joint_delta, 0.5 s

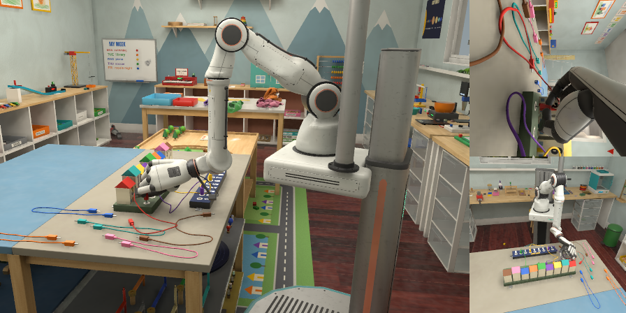R joints -29 51 129 153 85 100, 592 276 813, 82 -10 -57, 27 93 24, 0, tips 25 51 154, 26 80 157, 9 64 88, -14 62 79, -32 60 72. Torso joints 576. Base. Camera -274 1303 1338, 43 -86 -28, -89 -45 2

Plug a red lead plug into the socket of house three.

R493506502504509496501t500505498i501494498m500500501r499500500l501500500 B500500500
